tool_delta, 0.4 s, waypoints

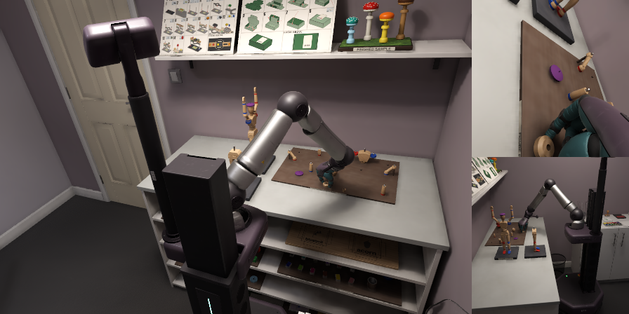R 325 835 1144, 18 98 11, -50 0 87, 13, tips 15 26 124, 16 65 126, 7 44 67, -10 40 59, -21 40 54. Base. Camera 859, -5 50 87, 99 10 0

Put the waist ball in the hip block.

R500503484500500500487t501515496i502484495m500500497r500501498l500502497 B500500500
